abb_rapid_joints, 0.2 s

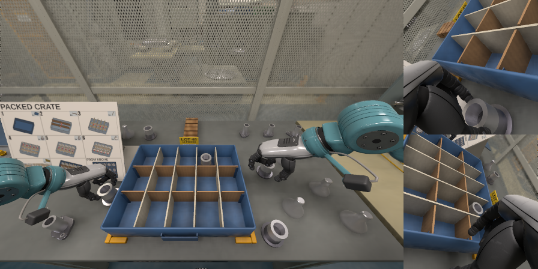R joints 86 70 -70 136 89 -62 8, 377 -179 1017, -1 0 -100, 52 85 0, 35, tips 15 12 124, 15 82 125, 6 43 74. L joints 63 95 -73 136 67 -40 20, 373 317 921, 0 0 -100, -87 50 0, 23, tips 15 -19 124, 15 -72 125, 6 -44 72. Torso joints 287. Base. Head 0 41. Camera 160 0 1350, 75 0 -66, 0 -100 0
T_ROB_R: MoveAbsJ [86.1,70.5,-70.4,136.5,88.7,-61.8,7.9], vmax, fine, tool0;
T_ROB_R: g_MoveTo 35.1;
T_ROB_R: Set_thumb [15.0,12.2,124.3];
T_ROB_R: Set_index [14.9,81.6,125.3];
T_ROB_R: Set_middle [6.2,43.1,74.3];
T_ROB_L: MoveAbsJ [63.0,95.3,-73.0,136.3,66.7,-39.9,20.0], vmax, fine, tool0;
T_ROB_L: g_MoveTo 23.4;
T_ROB_L: Set_thumb [14.6,-19.3,124.4];
T_ROB_L: Set_index [15.3,-71.7,125.2];
T_ROB_L: Set_middle [6.3,-43.8,71.6];
Set_torso [287.1];
Set_base [0.0,0.0,0.0];
Set_head [0.0,41.4];

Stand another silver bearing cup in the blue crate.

T_ROB_R: MoveAbsJ [84.6,73.4,-69.5,137.1,96.9,-61.1,-6.1], vmax, fine, tool0;
T_ROB_R: g_MoveTo 35.0;
T_ROB_R: Set_thumb [15.1,11.9,124.3];
T_ROB_R: Set_index [15.0,81.8,125.3];
T_ROB_R: Set_middle [6.2,43.1,74.4];
T_ROB_L: MoveAbsJ [66.2,97.1,-67.8,137.9,75.2,-44.9,16.9], vmax, fine, tool0;
T_ROB_L: g_MoveTo 8.0;
T_ROB_L: Set_thumb [15.9,-33.2,121.8];
T_ROB_L: Set_index [17.2,-58.4,122.6];
T_ROB_L: Set_middle [6.3,-43.8,69.4];
